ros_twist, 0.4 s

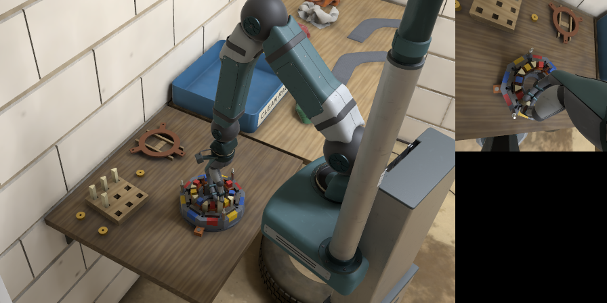R 370 76 100, -54 23 -81, 76 -29 -58, 7, tips 16 32 124, 24 57 125, 6 53 125. Base. Camera -300 812 1214, 48 -55 -68, -72 -70 5

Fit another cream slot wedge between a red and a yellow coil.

twist: {linear: {x: 0.000, y: 0.000, z: 0.000}, angular: {x: 0.00, y: 0.00, z: 0.00}}
gripper: {position: 0.025}
thumb: {thumb_x: -0.001, thumb_y: -0.027, thumb_z: 0.003}
index: {index_x: 0.001, index_y: 0.035, index_z: 0.003}
middle: {middle_x: 0.000, middle_y: 0.040, middle_z: 0.002}
cmd_vel: {linear: {x: 0.000, y: 0.000}, angular: {z: 0.000}}
